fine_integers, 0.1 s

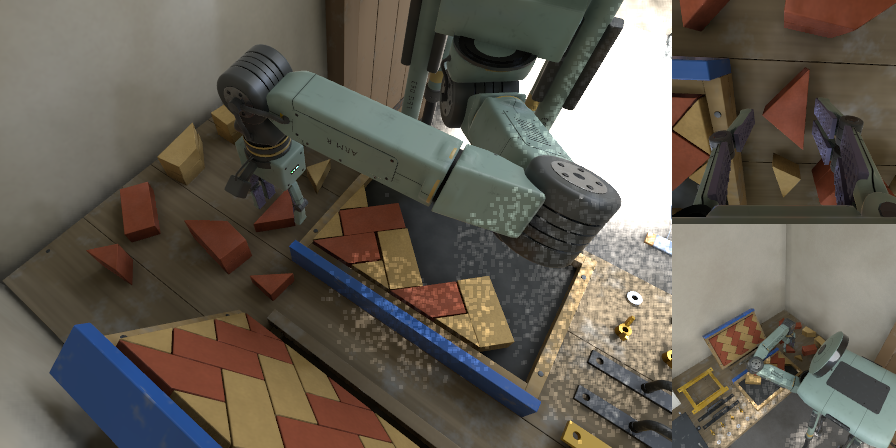R 543 -234 898, 0 -1 -100, -16 -99 1, 64. Base. Camera 860 20 1454, -48 -23 -84, -42 91 -1
54278,-23422,89758,31247,-2558,-59,6443,0,0,0

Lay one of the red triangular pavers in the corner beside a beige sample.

54278,-23421,89058,31242,-2563,-50,6440,6,0,0
